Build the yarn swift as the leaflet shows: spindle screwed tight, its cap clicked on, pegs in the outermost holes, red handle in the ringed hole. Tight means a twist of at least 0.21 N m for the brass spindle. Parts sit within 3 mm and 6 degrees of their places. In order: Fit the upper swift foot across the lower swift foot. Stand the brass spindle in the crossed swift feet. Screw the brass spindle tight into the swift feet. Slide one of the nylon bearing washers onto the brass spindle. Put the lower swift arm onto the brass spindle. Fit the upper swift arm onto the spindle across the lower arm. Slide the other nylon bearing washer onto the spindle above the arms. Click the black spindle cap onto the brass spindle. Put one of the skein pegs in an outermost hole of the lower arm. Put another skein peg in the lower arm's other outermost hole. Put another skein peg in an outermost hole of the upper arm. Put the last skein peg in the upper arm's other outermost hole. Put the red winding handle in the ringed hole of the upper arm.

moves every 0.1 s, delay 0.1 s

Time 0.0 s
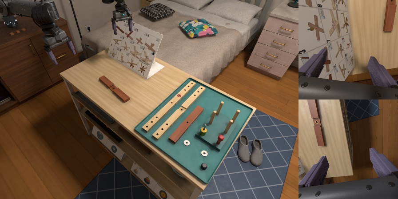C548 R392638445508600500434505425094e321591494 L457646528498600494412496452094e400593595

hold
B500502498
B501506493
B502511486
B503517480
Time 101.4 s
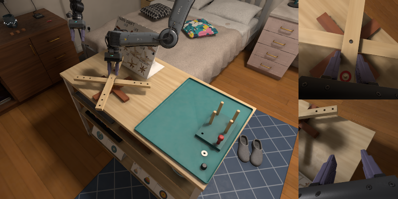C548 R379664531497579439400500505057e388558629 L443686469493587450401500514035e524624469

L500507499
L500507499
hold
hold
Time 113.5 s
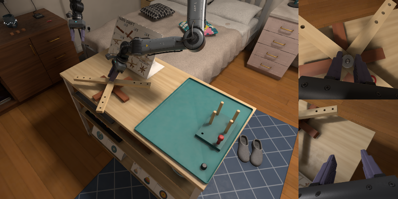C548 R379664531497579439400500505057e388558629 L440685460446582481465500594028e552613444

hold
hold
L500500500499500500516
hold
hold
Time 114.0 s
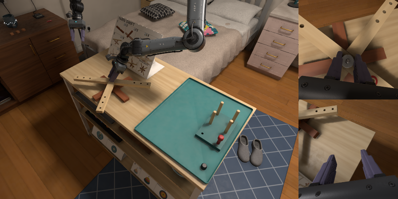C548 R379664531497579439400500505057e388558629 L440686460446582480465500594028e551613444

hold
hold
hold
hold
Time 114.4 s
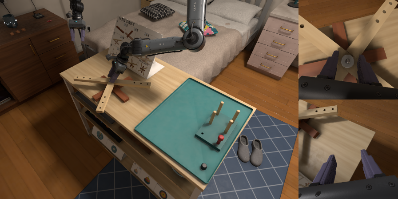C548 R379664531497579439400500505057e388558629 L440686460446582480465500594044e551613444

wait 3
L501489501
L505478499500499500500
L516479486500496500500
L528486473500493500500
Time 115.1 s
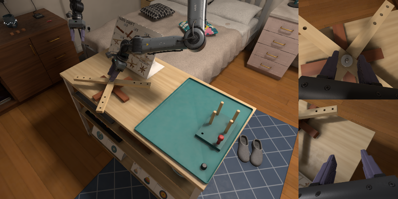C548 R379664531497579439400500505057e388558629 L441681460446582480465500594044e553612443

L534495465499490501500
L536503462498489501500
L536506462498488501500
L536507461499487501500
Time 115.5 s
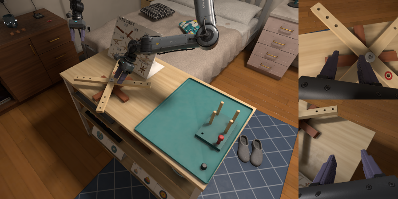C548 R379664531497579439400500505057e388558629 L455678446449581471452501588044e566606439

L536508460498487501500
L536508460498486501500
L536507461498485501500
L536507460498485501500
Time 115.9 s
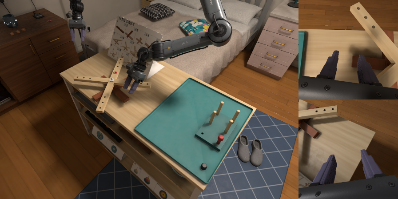C548 R379664531497579439400500505057e388558629 L471682428455579459435502576044e578601438

L537506460498485501500
L537505460498485501500
L538505461498485501500
L538504461497484502500
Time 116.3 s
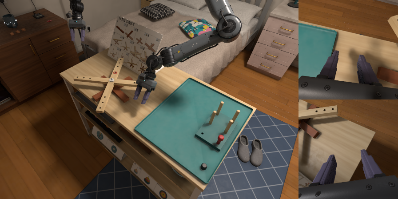C548 R379664531497579439400500505057e388558629 L487684410464578448420503559044e586596439

L538503461497484501500
L538503462498485501500
L537501461498485501500
L538501461498485501500
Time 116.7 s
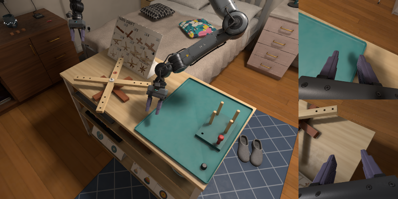C548 R379664531497579439400500505057e388558630 L504686393476575438408502538044e591593439

L539501462498486501500
L539500463498486501500
L539499463498487501500
L538500463499488501500
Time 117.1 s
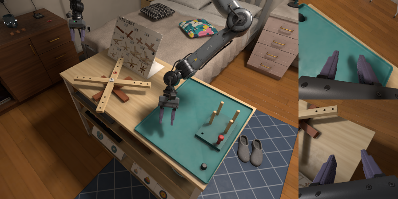C548 R379664531497579439400500505057e388558629 L521686376489573432401501517044e594590439

L538500463499488501500
L538500463499489501500
L538501463499492500500
L537503464499495500500
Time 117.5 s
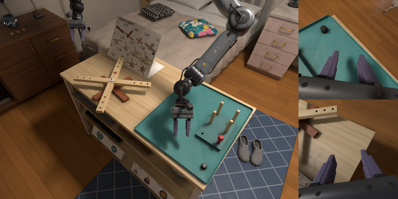C548 R379664531497579439400500505057e388558629 L538686359500571430400500499044e594589439

L536504464
L534506466
L528505472
L520505480
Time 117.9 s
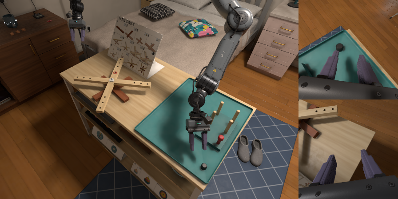C548 R379664531497579439400500505057e388558629 L554688343504571429400500495044e592590438

L510503490
hold
hold
L501509492
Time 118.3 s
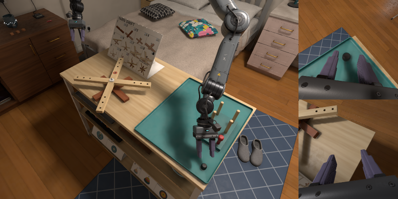C548 R379664531497579439400500505057e388558629 L560690338503571429400500495044e589591437

L501519484
L499523484
L500522488
L501521494
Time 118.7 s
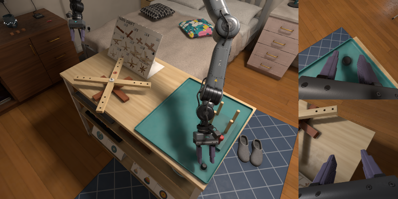C548 R379664531497579439400500505057e388558629 L560696332503571430400500495044e579598436

L500518498
L499510500
hold
hold
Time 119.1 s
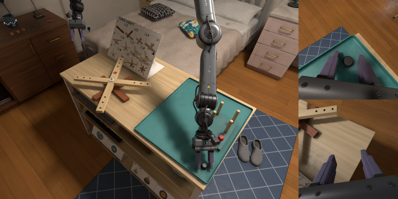C548 R379664531497579439400500505057e388558629 L560704331503571429400500495044e564604437

L500500500500500500460
L499501501500500500460
L500500501500500500460
L500500500
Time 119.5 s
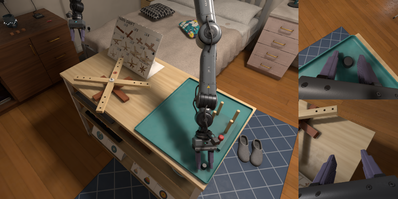C548 R379664531497579439400500505057e388558629 L560704331503571429400500495044e564604437

L501500499500500500468
hold
hold
hold
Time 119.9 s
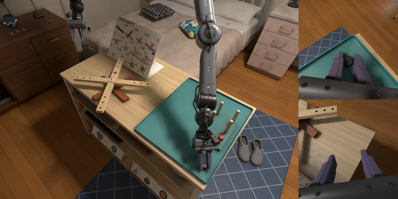C548 R379664531497579439400500505057e388558629 L560704331503571429400500495024e564604437

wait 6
L498489502
L496479504
L490477514500502500500
L476482527500505500500
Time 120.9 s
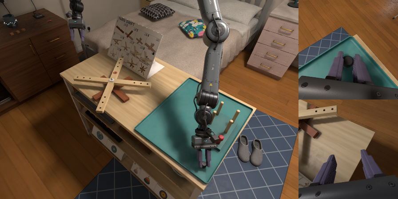C548 R379664531497579439400500505057e388557630 L559699332504571429400500495024e574600436

L468489537500508500500
L465493539500509500500
L465495539500510500500
L464497540500511500500
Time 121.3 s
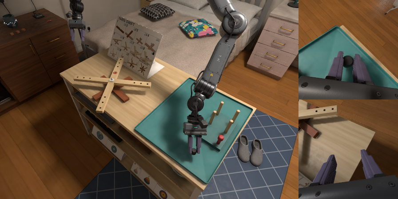C548 R379664531497579439400500505057e388558629 L547693346497571429400500505024e589593439

L465498540500511500500
L465498540500512501500
L464497540500512501500
L464497540500512500500
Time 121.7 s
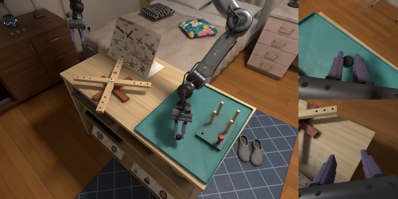C548 R379664531497579439400500505057e388558629 L531692364484571431402500522024e594591440

L464497540500513500500
L464497541500513500500
L464495540500513500500
L464495540500514500500
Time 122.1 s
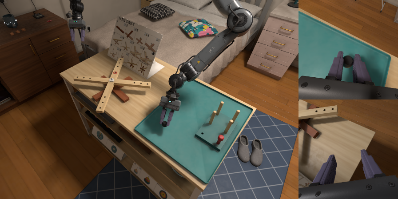C548 R379664531497579439400500505057e388558629 L516690382472571435408500540024e595591441

L464494540500514500500
L465494541500513501500e494504498
L465494541501513500500
L464493540501513500500
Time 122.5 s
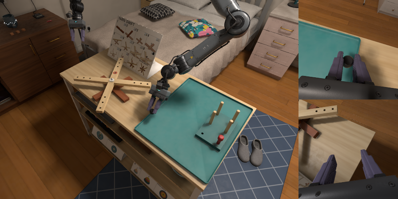C548 R379664531497579439400500505057e388558630 L500688401459571442419500558024e593593441

L465492541500513500500
L465492541500513500500
L465492541500513500500
L465491540500513501500
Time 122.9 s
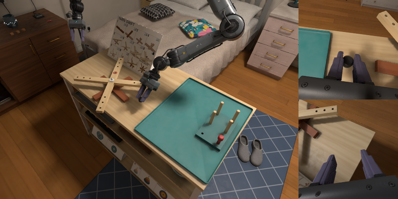C548 R379664531497579439400500505057e388558630 L484684419449571452432500573024e589597441

L465492540500512501500
L465493541500512500500
L466493542500511500500
L466493541501511500500
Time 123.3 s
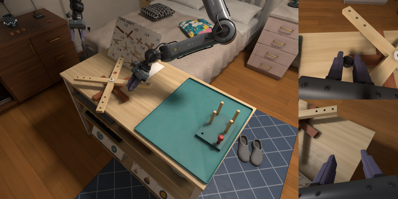C548 R379664531497579439400500505057e388558630 L469681437440571462447500585024e582603442

L466495540501510500500
L466497540500509500500
L471499535500507500500
L478500527500505500500
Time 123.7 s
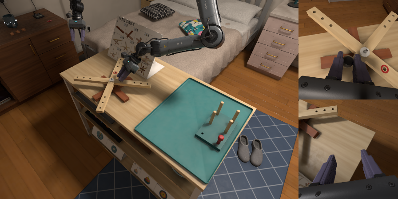C548 R379664531497579439400500505057e388558630 L454678455435571472460500592024e571610444

L488501515500503500500
hold
hold
hold
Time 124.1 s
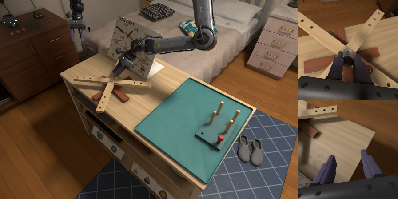C548 R379664531497579439400500505057e388558630 L447679463434571475465500594024e565613446

hold
L490501497
L482503493
L482505493
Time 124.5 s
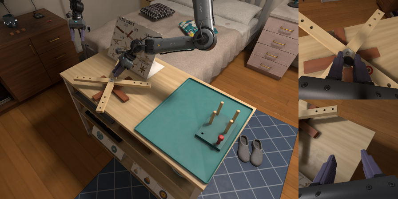C548 R379664531497579439400500505057e388558630 L446679462434571475465500594024e564614446

L488508495
L495509497
L499508500
L500505500
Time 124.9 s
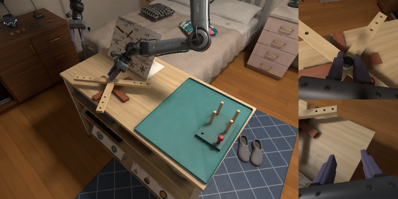C548 R379664531497579439400500505057e388558630 L440682460434571475465500594024e559615447

L500502500
hold
hold
L500502500
L500505500
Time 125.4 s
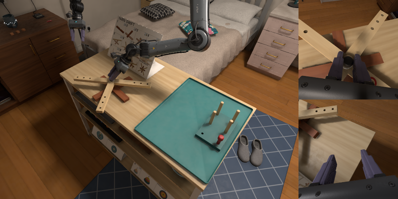C548 R379664531497579439400500505057e388558630 L440683460434571475465500594024e558615447

L500507500
L500508500
L500508500
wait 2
L500505500
L500503500
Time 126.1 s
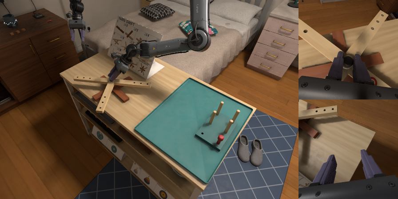C548 R379664531497579439400500505057e388558630 L440684460433570475465500594024e558616447

L500500500
L500498500
hold
hold
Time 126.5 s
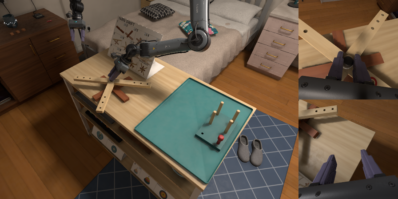C548 R379664531497579439400500505057e388558630 L440684460434571475465500594024e558615447

hold
L500499500
L500500500
hold
hold
L500500500500500500515
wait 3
L500500500
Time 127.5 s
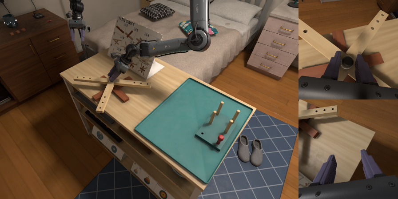C548 R379664531497579439400500505057e388558630 L440684460434571475465500594039e558615447

hold
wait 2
L502489501
L507478500500499500500
L521479492500495500500
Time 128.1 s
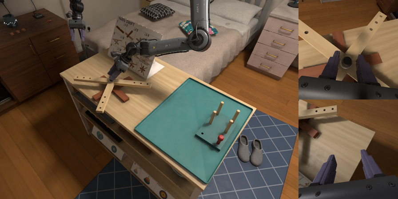C548 R379664531497579439400500505057e388558630 L441680460434571475465500594039e559615447

L535487484501491499500
L544496480501489499500
L546503477501488500500
L547508476501486499500
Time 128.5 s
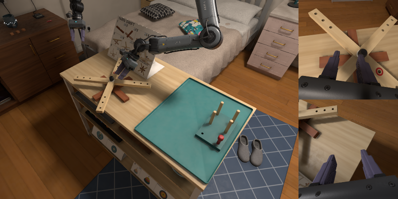C548 R379664531497579439400500505057e388558630 L457676453438572467452499588039e571610444

L547509475501485499500
L547508475501484499500
L548508475501484499500
L548507476501483500500
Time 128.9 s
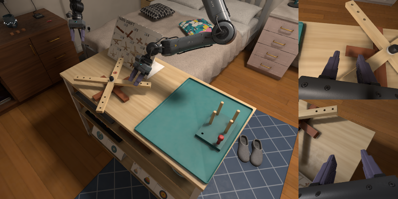C548 R379664531497579439400500505057e388558630 L478679442448573456433498574039e584604444

L548506477501483499500
L549505477501483499500
L549504477501482499500
L550503478501482499500
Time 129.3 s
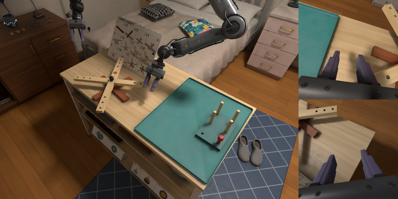C548 R379664531497579439400500505057e388558630 L500682431462575445416497555039e594598445

L550502478501482499500
L550501478501482499500
L550500479501483499500
L550499480501483499500
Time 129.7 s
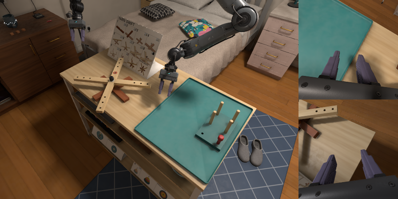C548 R379664531497579439400500505057e388558630 L522682422479576439405498530039e602589446

L550498480501483499500
L551498481502484499500
L551498481502484499500
L551499481501485499500
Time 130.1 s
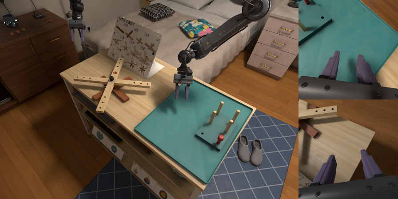C548 R379664531497579439400500505057e388558630 L544682413495578437400498505039e609577445

L550500482501486499500
L550502482501487499500
L547504482501488499500
L538505485501490500500
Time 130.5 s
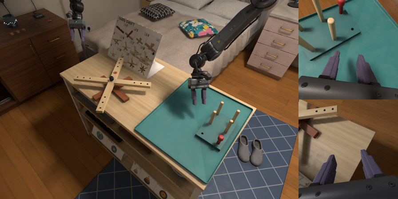C548 R379664531497579439400500505057e388558630 L567682405510578438401500484039e613566444

L527505490501493500500
L514503495
L504501498
L500500500
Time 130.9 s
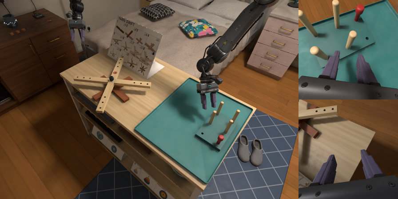C548 R379664531497579439400500505057e388558630 L576684401515579440403500476039e613562444

hold
L500501499
L501507492
L503512486
L504514482
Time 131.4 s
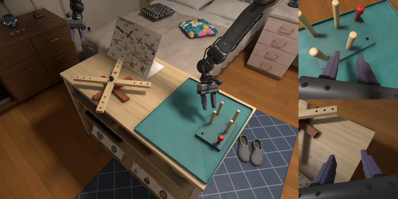C548 R379664531497579439400500505057e388558630 L577685399515579440403500476039e613564444

L504513481
L504509482
L504505486
L502502492
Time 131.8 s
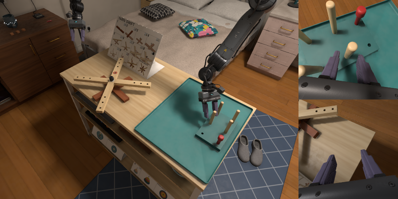C548 R379664531497579439400500505057e388558630 L578691391515579440403500476039e612569444

L501501497
hold
L500500501500500500460
hold
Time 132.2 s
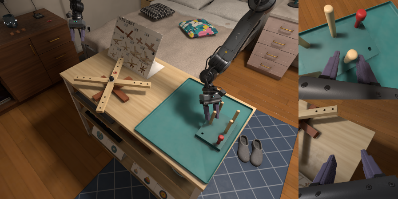C548 R379664531497579439400500505057e388558630 L579691389515579440403500476039e611570444

hold
hold
hold
hold
hold
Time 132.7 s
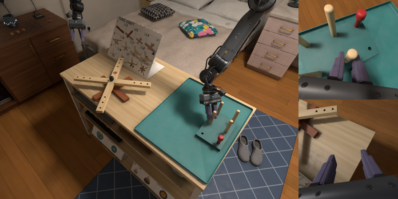C548 R379664531497579439400500505057e388558630 L579691389515579440403500476015e611570444

hold
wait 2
L500492500
L500485500
L501481499
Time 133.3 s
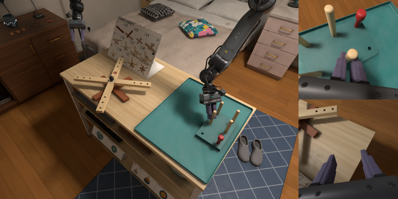C548 R379664531497579439400500505057e388558630 L579690390515579440403500476014e612568444

L499481501
L493480507500503500500
L485480514500506500500
L476486525500510500500
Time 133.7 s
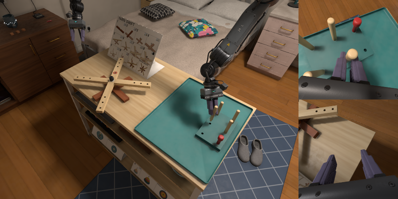C548 R379664531497579439400500505057e388558630 L578681391514579440403500478014e613560444

L468494534500513500500
L463499538500514500500
L462500537500516500500
L462500536500517500500
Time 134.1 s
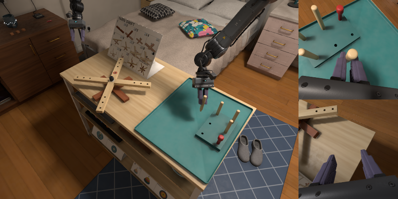C548 R379664531497579439400500505057e388558630 L565677404503579439400500495014e614559444

L462499536500517500500
L462498536500518501500
L462497535499518501500
L462496534499518500500
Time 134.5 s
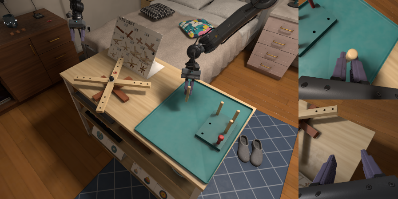C548 R379664531497579439400500505057e388558630 L548677421487579440402500522014e614567446

L461494534500518500500e494521503
L461493534500517500500
L460492534500517500500
L460492536500517500500
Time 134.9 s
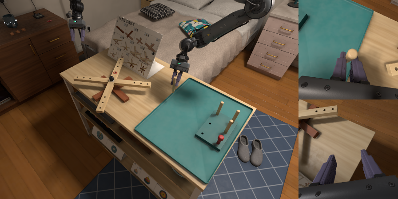C548 R379664531497579439400500505057e388558630 L531674436471579445412500547014e612577448

L460492535500516501500
L461494534500515500500
L463497533500514500500
L470500528500510500500
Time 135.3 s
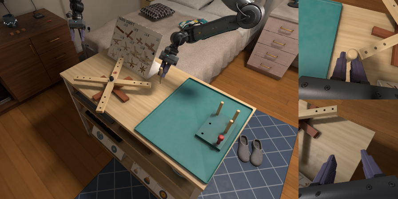C548 R379664531497579439400500505057e388558629 L513671451459579454426500567014e608589451

L478502521500507500500
L489502511
hold
hold
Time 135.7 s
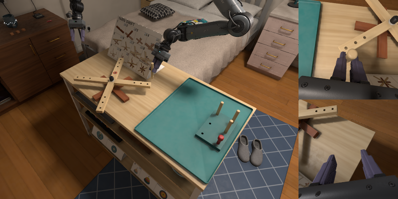C548 R379664531497579439400500505057e388558629 L503671461454579459434500575014e603599455

hold
hold
L492502491
L485503483
